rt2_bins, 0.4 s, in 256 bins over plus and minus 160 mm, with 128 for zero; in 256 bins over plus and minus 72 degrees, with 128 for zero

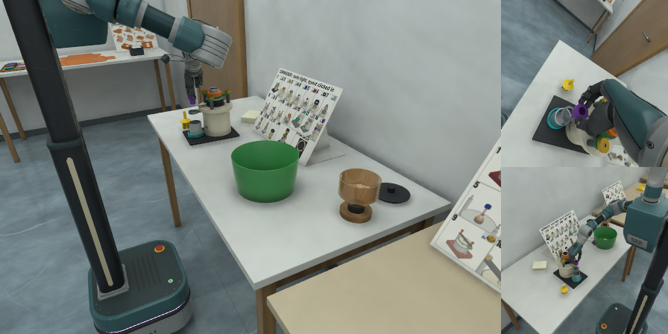R 389 161 935, -1 -2 -100, 18 98 -2, 26, tips 15 26 124, 24 67 125, 6 67 125, -10 43 56, -22 42 51. Base. Camera 36 -1188 1333, 36 80 -48, 90 -43 -4

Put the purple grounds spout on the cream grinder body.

0 128 131 117 128 128 130 226 128 124 130 128 130 129 128 130 129 128 128 128 128 128 128 128 128 128
